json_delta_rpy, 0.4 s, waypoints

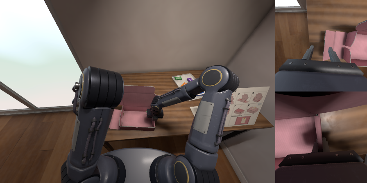R 387 -120 22, 0 0 -100, -4 -100 0, 9. L 401 271 127, 26 -1 -96, -4 -100 0, 52. Base. Head 0 49. Camera 50 -1 742, 65 0 -76, 0 -100 0

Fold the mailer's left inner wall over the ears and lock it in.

{"right": {"position": {"x": -0.2, "y": 0.4, "z": -3.6}, "rotation": {"roll": 0.1, "pitch": 0.2, "yaw": 0.1}, "grip": 0.06}, "left": {"position": {"x": 4.4, "y": 38.6, "z": -61.2}, "rotation": {"roll": 0.5, "pitch": 13.9, "yaw": 0.2}}, "base": {"forward": 0.0, "left": -0.2, "turn_left": 0.0}, "head": {"pan": 0.1, "tilt": 0.0}}
